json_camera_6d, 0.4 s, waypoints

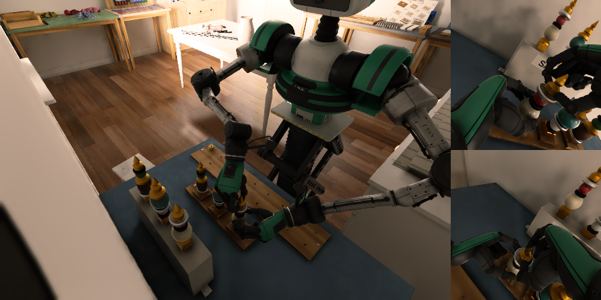R 43 165 680, 22 82 52, -46 56 -69, 10, tips 17 29 107, 18 63 108, 7 44 67, -9 40 59, -21 40 53. L 46 213 713, -82 -6 56, 49 -57 66, 39, tips 16 -16 125, 24 -70 126, 7 -70 125, -10 -43 56, -22 -42 51. Base. Camera 702, 1 -76 -66
{"right": {"position": [0.043, 0.165, 0.680], "rotation": [0.860, 0.090, -0.502, -0.461, 0.559, -0.689], "gripper": 0.010, "thumb": [0.017, 0.029, 0.107], "index": [0.018, 0.063, 0.108], "middle": [0.007, 0.044, 0.067], "ring": [-0.009, 0.040, 0.059], "little": [-0.021, 0.040, 0.053]}, "left": {"position": [0.046, 0.213, 0.713], "rotation": [-0.287, -0.817, -0.501, 0.489, -0.574, 0.656], "gripper": 0.039, "thumb": [0.016, -0.016, 0.125], "index": [0.024, -0.070, 0.126], "middle": [0.007, -0.070, 0.125], "ring": [-0.010, -0.043, 0.056], "little": [-0.022, -0.042, 0.051]}, "base": [0.000, 0.000, 0.000]}

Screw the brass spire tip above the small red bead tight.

{"right": {"position": [0.042, 0.166, 0.680], "rotation": [0.302, 0.405, -0.863, -0.952, 0.178, -0.250], "gripper": 0.000, "thumb": [0.017, 0.031, 0.106], "index": [0.018, 0.061, 0.107], "middle": [0.007, 0.044, 0.066], "ring": [-0.010, 0.040, 0.058], "little": [-0.021, 0.040, 0.053]}, "left": {"position": [0.047, 0.213, 0.713], "rotation": [-0.293, -0.816, -0.498, 0.489, -0.576, 0.656], "gripper": 0.024, "thumb": [0.018, -0.049, 0.116], "index": [0.022, -0.055, 0.122], "middle": [0.006, -0.054, 0.119], "ring": [-0.010, -0.043, 0.056], "little": [-0.021, -0.042, 0.051]}, "base": [0.000, 0.000, 0.000]}
